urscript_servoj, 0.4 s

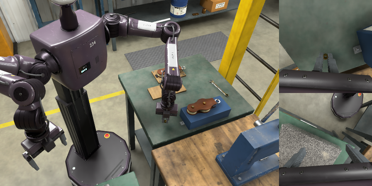R joints 15 132 -7 127 -72 38 125, 332 -391 321, 0 0 -100, 0 100 0, 110. L joints 83 39 -105 95 -70 -7 85, 470 173 36, 0 0 -100, 87 50 0, 12. Torso joints 853. Base. Camera 834 -521 1058, -43 55 -72, 79 61 0
servoj([0.2608, 2.2958, -0.1143, 2.2192, -1.2485, 0.6637, 2.1891]) # right
rq_move(0) # right
servoj([1.4431, 0.6760, -1.8380, 1.6509, -1.2243, -0.1281, 1.4896]) # left
rq_move(227) # left
set_torso([0.853])
set_base([0.000, 0.000, 0.0000])

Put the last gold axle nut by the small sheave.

servoj([0.2631, 2.2954, -0.1104, 2.2197, -1.2534, 0.6661, 2.1892]) # right
servoj([1.6733, 0.8926, -1.9330, 1.9250, -1.2834, -0.0425, 2.0259]) # left
rq_move(255) # left
set_torso([0.852])
set_base([0.000, 0.000, -0.0002])
